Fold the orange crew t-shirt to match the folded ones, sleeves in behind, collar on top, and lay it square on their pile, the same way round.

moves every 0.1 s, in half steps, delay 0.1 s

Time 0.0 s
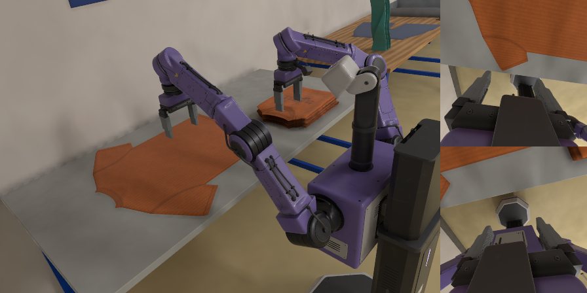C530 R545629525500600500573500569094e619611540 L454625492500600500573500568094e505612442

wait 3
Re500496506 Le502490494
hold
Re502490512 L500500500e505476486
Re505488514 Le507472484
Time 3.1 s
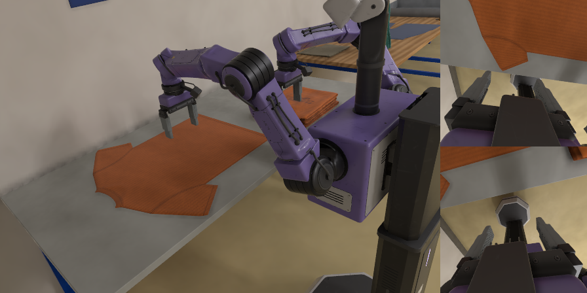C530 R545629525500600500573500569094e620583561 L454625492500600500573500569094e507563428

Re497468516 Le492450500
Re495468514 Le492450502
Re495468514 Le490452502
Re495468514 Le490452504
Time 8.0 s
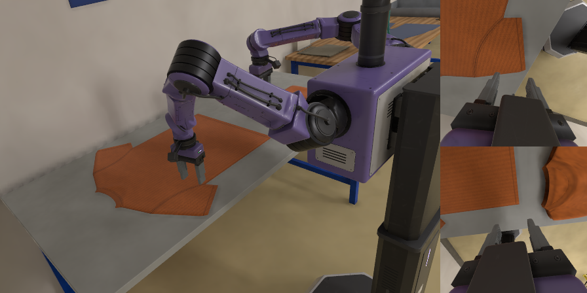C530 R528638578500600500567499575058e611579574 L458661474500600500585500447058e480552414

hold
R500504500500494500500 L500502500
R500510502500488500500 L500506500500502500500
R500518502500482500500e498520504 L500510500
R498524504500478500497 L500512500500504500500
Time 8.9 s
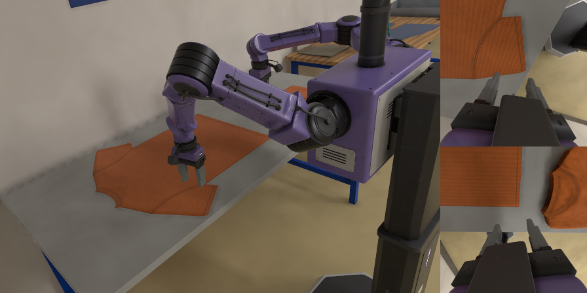C530 R527644579500600500550500586055e611585575 L458664473500600500583500445055e479554415

R496550508500454500500e496540504 L502526498500506500500
R496552508500452500497 L502528496500506500500
R496552508500452502500 L502528496500508502500
R496552506500452502500 L502528498500508502500
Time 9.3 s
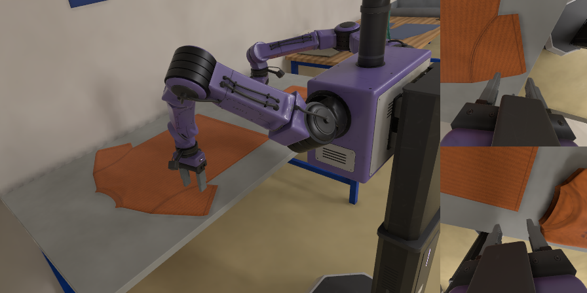C530 R527652580500600500529500596054e610590575 L458668473500600500582500442055e478555416

R498552506500454500500 L502528496500508500500
R498552506500454500500 L502528498500506500497
R498552506500454500500e496538498 L502528496500506500497
R498552504500452502496e498540498 L502528498500506500500e488518506
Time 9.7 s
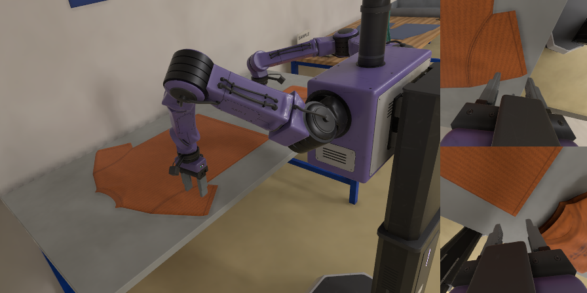C530 R526662581500600500498500600052e609597575 L458674473500600500579500438052e476558418

R498552504500452502500e498538498 L504528498500508500500
R498552504500452500500e496534496 L502528498500508500500
R498552504502454500500e494530496 L502528496500508500500
R498552502502454500500e496534494 L502528498500506500500
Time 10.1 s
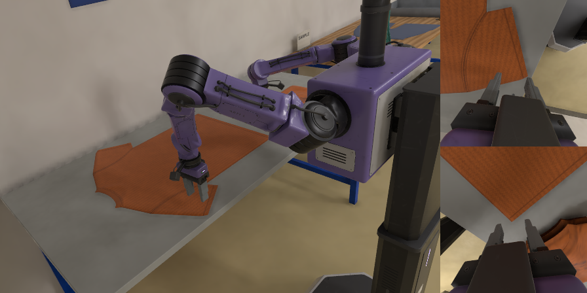C530 R526671582500600499471501596048e608603575 L459679472500600500576500435052e474561419

R500552502500454500500 L502528498500506500500
R500550502500454500497 L502526498500506500500
R500550502500456502500 L502526498500506500500
R500544502500460502500 L502524498500506500500
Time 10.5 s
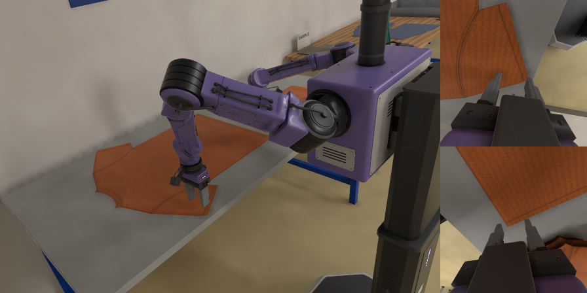C530 R526679583500600499446501584045e607608574 L459683472500600500574500432052e472563421

R500538500500466502500 L502520498500506500500
R500532502502472500500 L502518498500504500497
R500526500 L502514498500504500500
R500520500500492500500 L500510498
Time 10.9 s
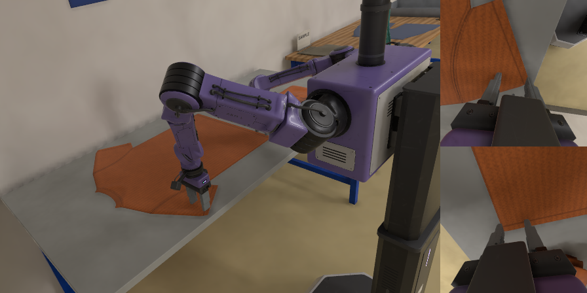C530 R526686583500600500431500572045e606611573 L459687472500600500571500430049e471565423

hold
hold
hold
R500500500
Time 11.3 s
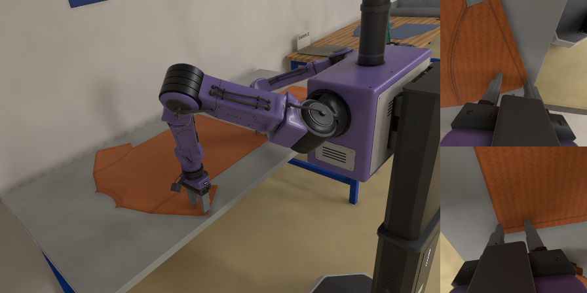C530 R526688583500600500429500571045e606611573 L459688471500600500571500429049e471565423

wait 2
R500502500 L500502500
R498506498 L500506500
R498510498 L500510500
R498514496 L500512500
R498514498 L500512500
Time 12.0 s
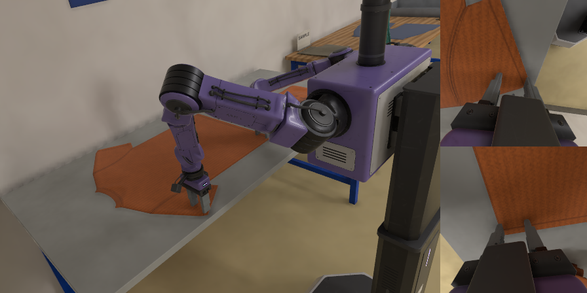C530 R525689583499600500429500571045e606612572 L459689471500600500571500429049e471566424

R498512498 L502510500
R500506498500500500497
R500504498
hold
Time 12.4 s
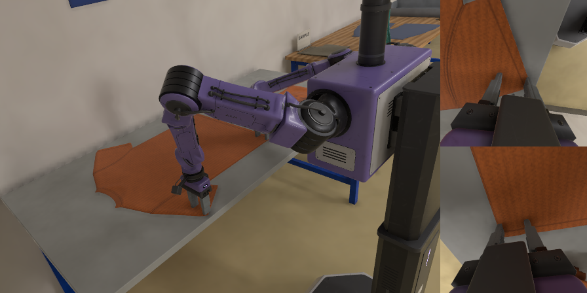C530 R525690582499600500429500571042e605612572 L459690471500600500571500429049e471567424

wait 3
L500504500
R500504500
R500506500
L500506500
hold
hold
R500506500500500500492 L500504500500500500490
L500504500500500500490
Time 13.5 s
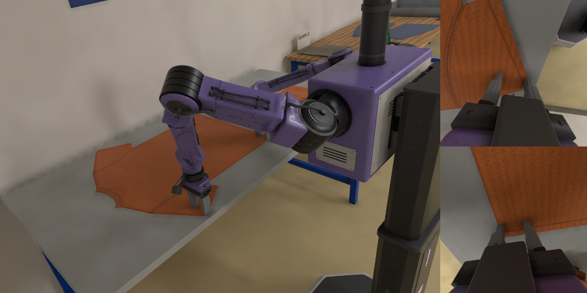C530 R525690582499600500429499571040e605612572 L459690471500600500571500429043e471567425

L500506500500500500490
R500508500500500498503 L500506500500500500504
R500508500500500498497 L498506500500500500503
R500506500
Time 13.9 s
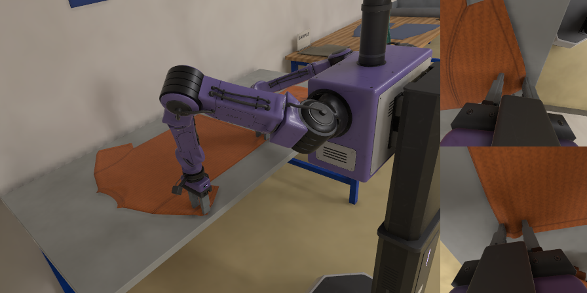C530 R525691582499600500429499571031e605612572 L459690471500600500571500429043e471567425

hold
R500506500498498500500
R500508500498500500493 L498504500500500500490
L500504500500500500490
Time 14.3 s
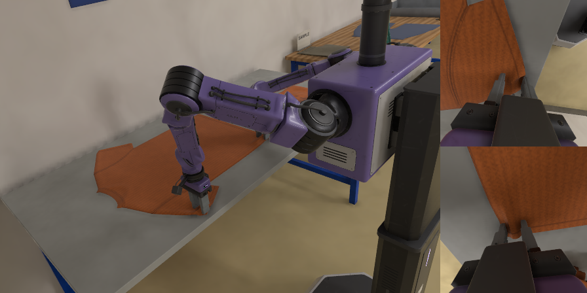C530 R525691582499600500429499571025e605612572 L459690471500600500571500429027e471567424

R500506500 L500506500500500500504
hold
hold
R500508500
R500508500500498500496 L498506500500500500490
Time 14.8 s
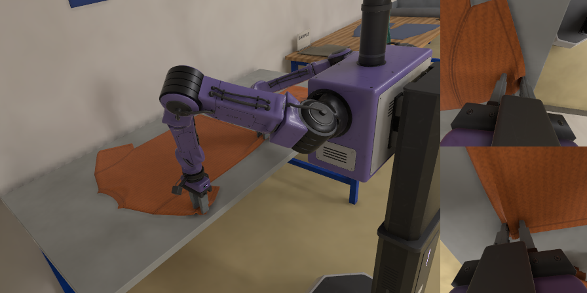C530 R525690582499600500429499571025e605612572 L459690471500600500571500429031e471567424

L500504500500500500490
R500506500
L498506500500500500504
hold
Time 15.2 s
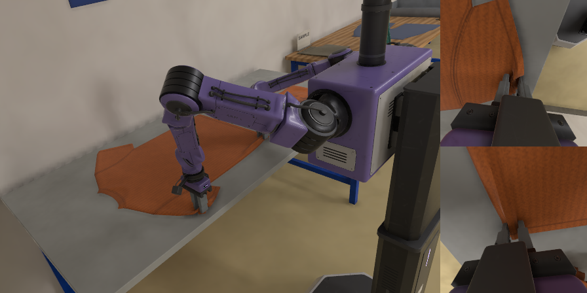C530 R525690582499600500429499570021e605612572 L459690471500600500571500429025e471567424

R502508500
R500508500498500498494 L500506498500500500490
L500506498500500500490
R500506500 L500506498498500500495
L498506500498500500504
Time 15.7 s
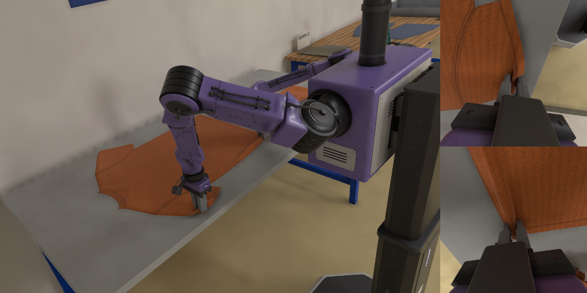C530 R525690582499600500429500570015e605612572 L459690471500600500571500429015e471567424

R500508500500500500496 L498506500498500500495
L498506500500500500490
hold
L500506500500500500504
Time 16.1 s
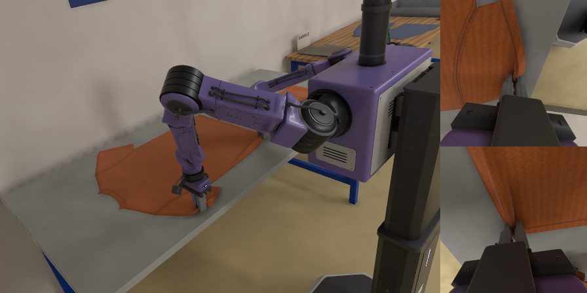C530 R525690582499600500429499570012e605612572 L459690471500600500571500429009e471567425

R502506500
hold
R502508500500500498495 L500506498500500500494
hold
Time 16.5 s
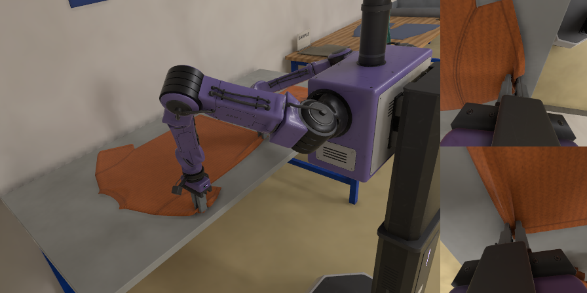C530 R525690582499600500429499570011e605612572 L459690471500600500571500429013e471567425

R500508500500500500503
L498506500500500500504
R500506500498500500495 L498506500498500500495
hold
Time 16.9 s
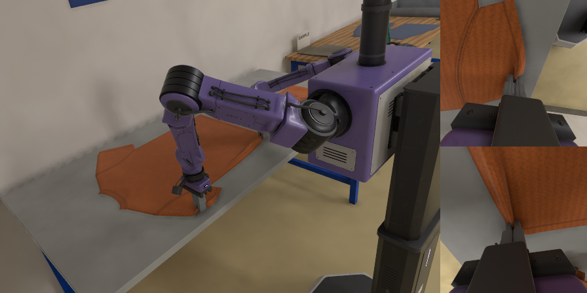C530 R525690582499600500429499570004e605612572 L459690471500600500571500429007e471567425

R500508500
hold
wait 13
R504504498 L502504496
R506502494 L506502492
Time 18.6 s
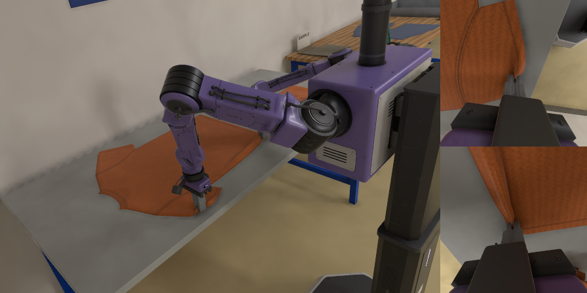C530 R525690582499600500429499570003e605612572 L459690471500600500571500429003e471567425

R512500490 L512498488
R515496483 L515494483
R521492481 L519488481
R523488477 L523484477
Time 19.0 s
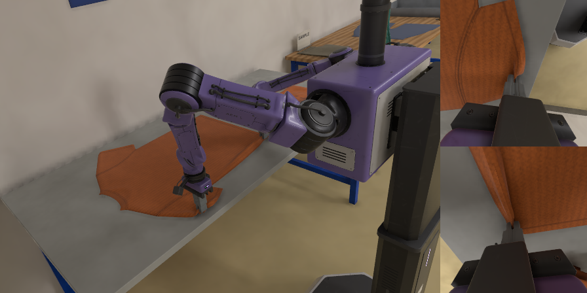C530 R526690581499600500429500570003e607612573 L461690470500600500571500429003e471565424

R527486475e528494509 L527482475e511480478
R529486471e530496509 L529482473e513478476
R531488471 L529484471e513478478
R531488469 L529486469
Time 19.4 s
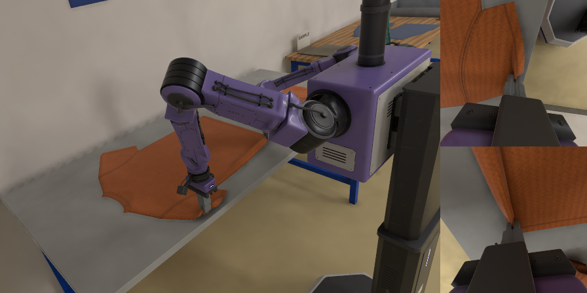C530 R531688576499600500429499570003e613610575 L465687465499600500571500429003e474561420

R531492471 L531488469
R531494469 L531490469
R531494469 L533490469
R531494469 L531490469
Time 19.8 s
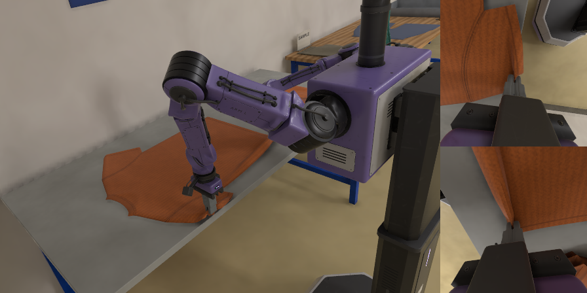C530 R536687571499600500429499570003e618608576 L470685460499600500571500429003e476557418

R531496469e526498503 L533492467
R533498469e528498503 L533494467
R533498467e526504501 L533494469
R533500469 L533496469
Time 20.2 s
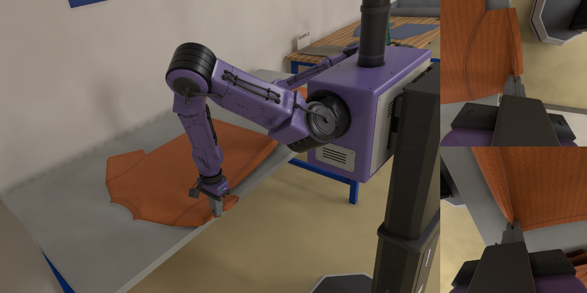C530 R541686566499600500429499570003e623608576 L476683455499600500571500429003e479553417

R531500469 L531496469
R529500471 L529498469e510488492
R525500475 L525496473e510490490
R521500479 L523498477e508492492
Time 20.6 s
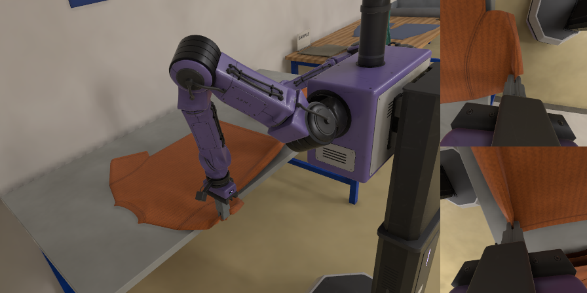C530 R547686561499600500429500570003e627608577 L481683450499600500571500429003e481550417

R517500481 L519498483e508492498
R513500486 L516500487e504494500
L510500492e502496500
Le500498500
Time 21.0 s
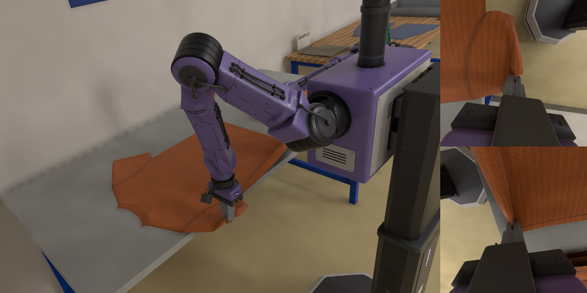C530 R549686558499600500429500570003e628608577 L484682447499600500571500429003e482549416

hold
hold
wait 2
R500498500 L498494500
R500496500 L498486502
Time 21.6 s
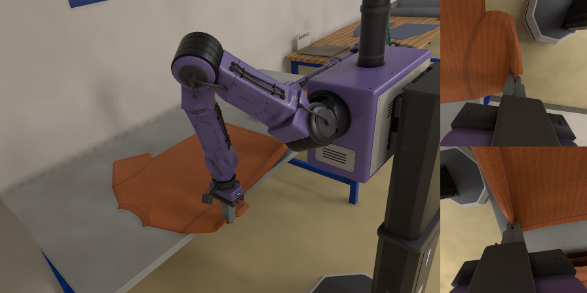C530 R550686558499600500429500570003e628608577 L484682447500600499571500429003e482549416

R498494500500500498500 L496478502
R498494502498500498500 L494472504
R498492502 L492466506
R498490502498500498500 L490460510
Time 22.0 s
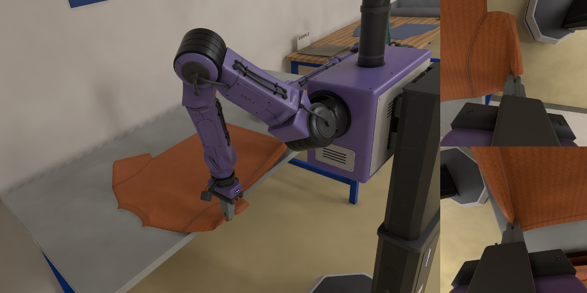C530 R549685558500600499429501570003e628607577 L483679447499600500571500429003e485546413

R498488502498500496500 L488456512
R496488504496500496500 L485452515
R494488506496500496500 L481448519
R492486506496500496500 L475444523
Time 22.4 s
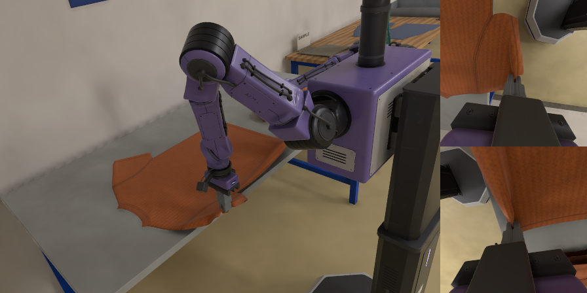C530 R549683558502600497429503570003e627606577 L481671449499600499571500429003e489543407

R492486506496500496500 L473444527
R492486506496500496500 L471444531
R492488508496502496500 L467446535
R492488510496500496500 L465450537
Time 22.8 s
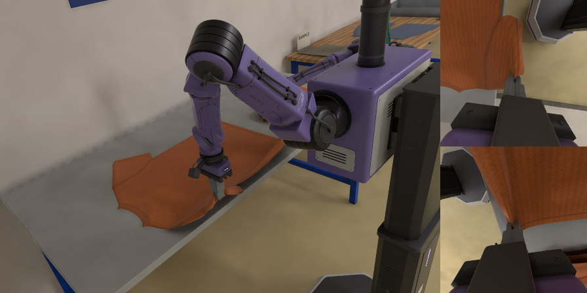C530 R548681559504600495429506570003e625605577 L477662454500600499571500429003e492542402

R490488510496500496500 L461454539
R488488510496500496500 L459458541
R488490510496500494500 L455462542e486510505
R488492512496500494500 L454466544
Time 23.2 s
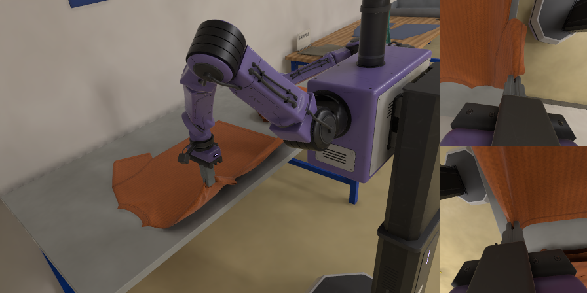C530 R546679561506600493429509570003e623604577 L471655460500600499571500429003e492542402

R488492512496500496500 L454472546
R488492510496500496500 L454476548
R488494512496500496500 L452480550
R488496512496500496500 L452486550
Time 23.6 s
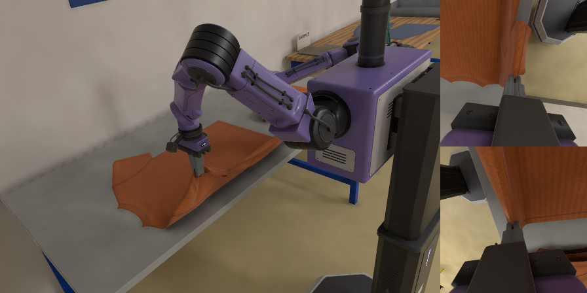C530 R544678563509599491430513570003e621604577 L463650467500600499571499429003e489544406

R488498512496500496500 L450492550
R488498512496500496500 L450496550
R488500512496500494500 L452502550502502500500
R488500512 L452506548
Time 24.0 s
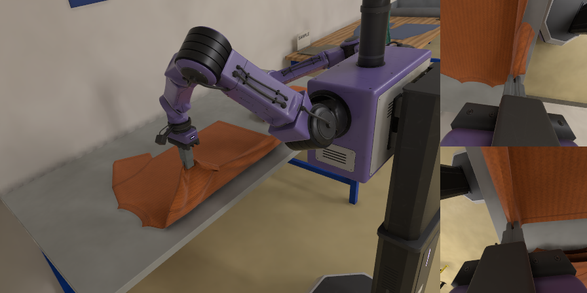C530 R542677565511599488430516570003e617603576 L454648477500600499571499429003e484547415

R486502512496500496500e482508497 L454514548
R488502512496500496500e484508497 L452518546
R488504512494500494500e480510495 L456522546
R488504512 L456524546
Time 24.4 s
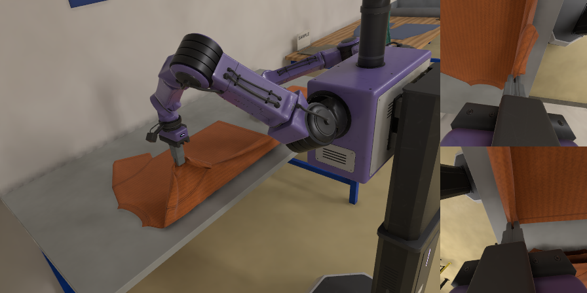C530 R540677567514598486431520569003e614604576 L446650485501600499570499429003e480552423

R488506512496500496500 L458530544
R488508510496500496500 L459534541
R490508510496500496500 L461538537
R490508510496500494500 L463540537
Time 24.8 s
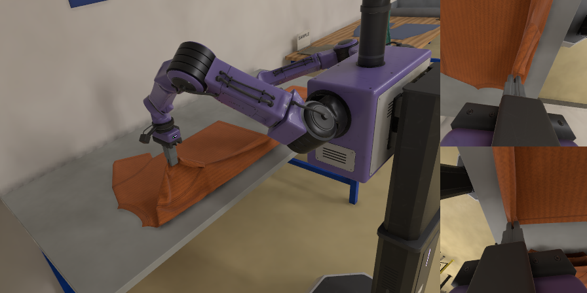C530 R538678569516597483431523569003e611605575 L440654491501600500570499429003e477557430

R490510510496500496500 L465542535
R490510510496500496500 L465544533
R490510508496502496500 L467548531
R492510508496502496500 L469550529
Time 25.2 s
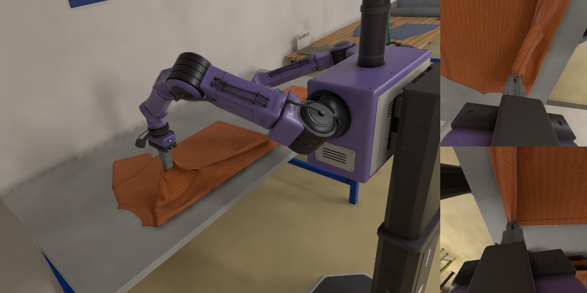C530 R536680571518596481432527568003e606606574 L433662498501600500570499429003e474567439

R492510508496500496500 L473552527
R492512506496500496500 L475550527
R494512506496500496500 L479550523
R494512506496500496500 L481548519
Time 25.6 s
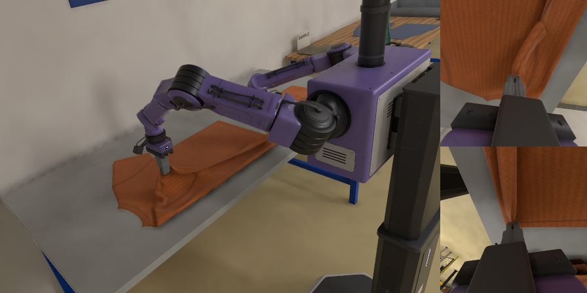C530 R535682572520595478433530568003e603608573 L428671503501600500570499429003e472576446

R496510506498500496500 L485544515
R496508504498500496500 L486540512
R496508502498500496500 L490534510
R498506502 L492530508
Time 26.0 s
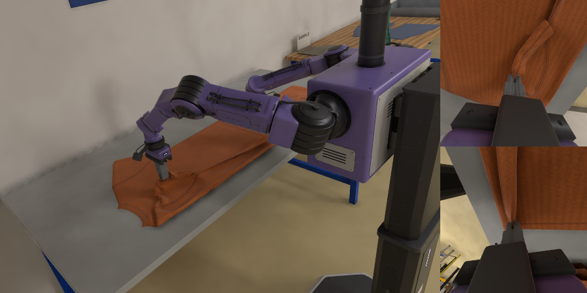C530 R534684573522595477433532567003e601608572 L426678505501600500570499429003e472581449

R498506502498500498500 L494526506
R498504502 L496522504
hold
hold
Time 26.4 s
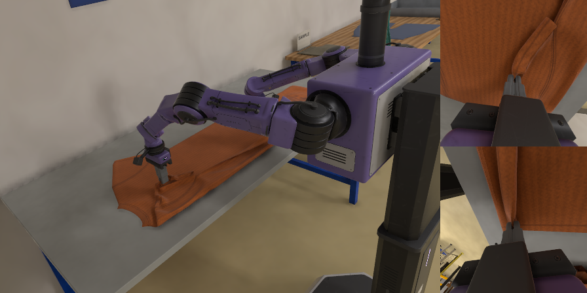C530 R533685574524594476434534567003e599609571 L425683506500600500570500429003e472587451

hold
L500500500
hold
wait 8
R500500500500500500511 L500500500500500500511
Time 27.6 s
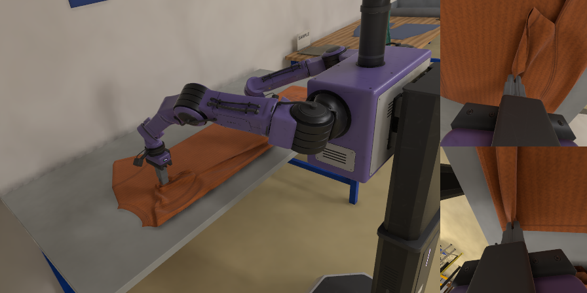C530 R533685574523594476434534567003e599609571 L424683506500600500570500429003e472587451

R500502502 L498502502502500502500
R496506504502500502515 L496506504502498502514
R490506508504498506500 L490504508504498504500
R485504515508498510512 L487502514506498506512
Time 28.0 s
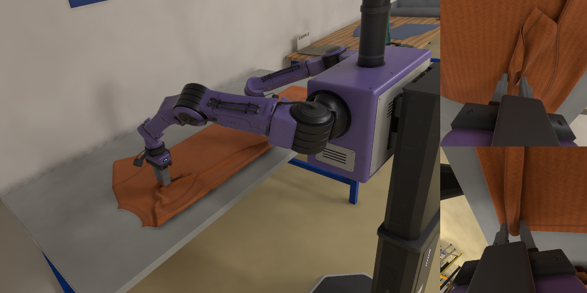C530 R533685574523594476434533567028e599609571 L424684507499600501571501429028e472587452

R481500519512500512500 L481500521508500508500
R479500523514500513504e510502504 L477500523508500508508
R475498525517500515500e510502504 L475500525508500510500
R473500529519500517500e512504504 L471498527510500510500
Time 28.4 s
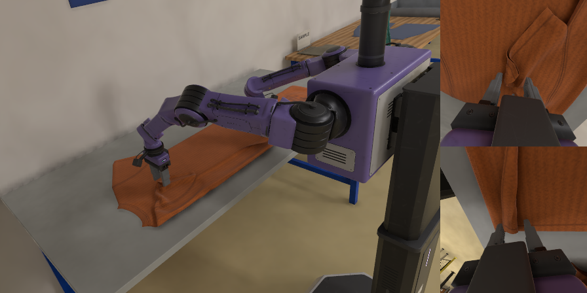C530 R530686577517597483431524569044e600610571 L421684510496600505571507430048e473589453

R469496529519500519500 L471498529510500510500
R471496529519500519500 L471494529512500510500
R471486529519500519500 L471486531512500512500
R471476529519500517500 L471476529510500512500
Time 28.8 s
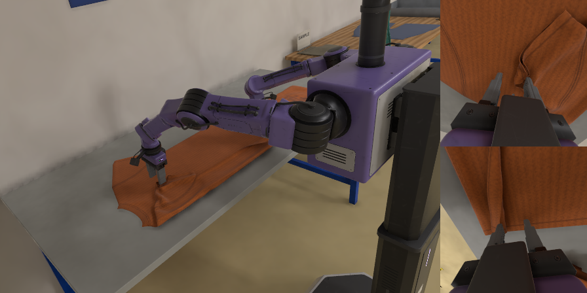C530 R525685582506600493430509570044e602609572 L416683515490599511570515430048e473592454

R473460527519500517500 L473460529510500512500
R473444527517500515500 L473444525510500510500
R477430523515500515500e516472509 L477428523508500508500
R481420521512500512500e514472507 L481420519506500506500
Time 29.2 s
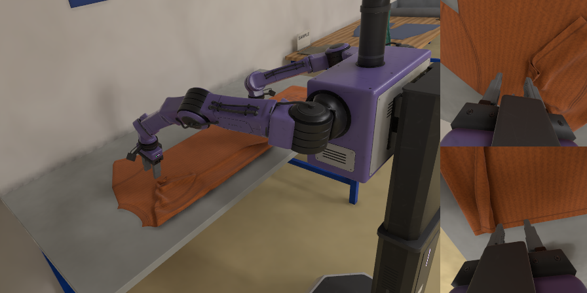C530 R520678587497600503429495571044e603605573 L411677520484597517569523431048e474589455

R487422514510500510500 L485422515506500506500
R490432510508500508500 L490432510
R494456506 L494456504
hold
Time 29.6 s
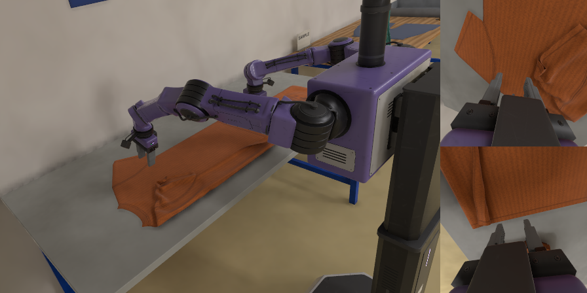C530 R518666590491599509430487570044e606600574 L409664522481596520568527432048e474584454

hold
hold
hold
hold
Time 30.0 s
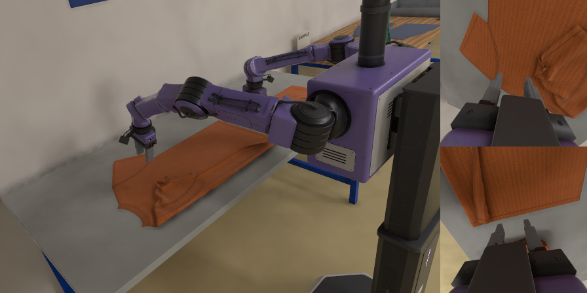C530 R517664590490599510430486570044e606600574 L408663522481596520568527432048e474583453

R519514481506500504505 L515512485502500504504e493476472
R537528465510500510510 L531524469506500506505
R550538450514500513500 L545534458508500508500
R554538446514500513503e570518511 L546534454508502508500
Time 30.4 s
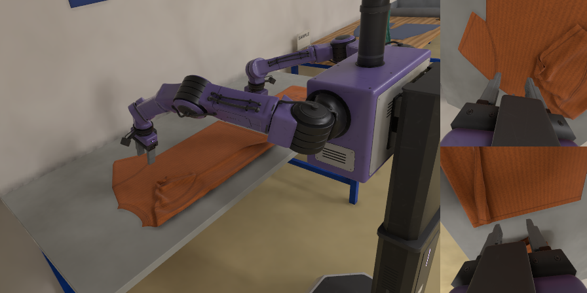C530 R521667587488598514431482570054e612601576 L411665519479595522568530433053e473578448

R550538450512500514500e562518508 L545534458506502506500
R544540456510500512500e550518504 L539536463506500504500
R535538465510500510500e542516502 L531536471504500504500
R529534469508500508503 L525534475504500504503
